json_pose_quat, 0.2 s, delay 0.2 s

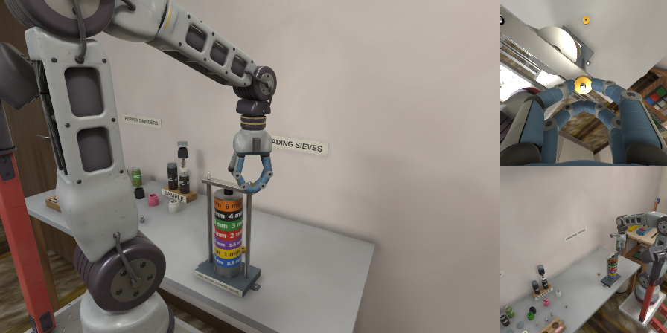R 592 -93 321, 0 0 -100, 65 -76 0, 19, tips 18 -18 146, 18 17 146, -18 5 142, -18 -5 142. Base. Camera 6 -414 599, 83 46 -32, 49 -87 3
{"arm": {"position": [0.592, -0.093, 0.321], "rotation": [0.000, 0.938, 0.347, -0.001], "gripper": 0.019, "thumb": [0.018, -0.018, 0.146], "index": [0.018, 0.017, 0.146], "middle": [-0.018, 0.005, 0.142], "ring": [-0.018, -0.005, 0.142]}, "base": [0.000, 0.000, 0.000]}

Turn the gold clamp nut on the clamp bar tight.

{"arm": {"position": [0.590, -0.086, 0.321], "rotation": [-0.001, 0.981, 0.196, 0.000], "gripper": 0.004, "thumb": [0.018, 0.014, 0.128], "index": [0.018, -0.027, 0.117], "middle": [-0.018, -0.025, 0.121], "ring": [-0.018, 0.026, 0.121]}}
